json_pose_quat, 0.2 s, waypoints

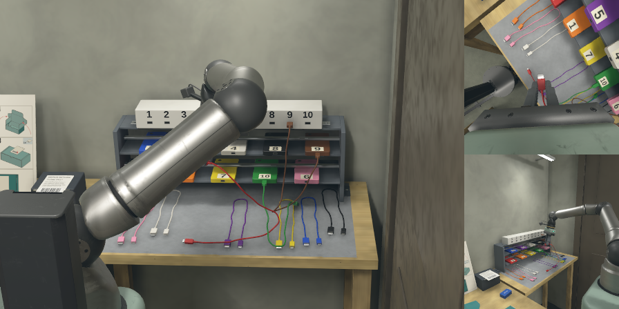R 571 -170 214, 11 21 -97, 88 -47 0, 15. Camera -1126 -412 978, 91 9 -40, 9 -100 -3
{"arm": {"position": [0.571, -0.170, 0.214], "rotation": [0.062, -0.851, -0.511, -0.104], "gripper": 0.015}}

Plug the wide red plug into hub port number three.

{"arm": {"position": [0.576, -0.192, 0.259], "rotation": [0.055, -0.893, -0.431, -0.117], "gripper": 0.000}}
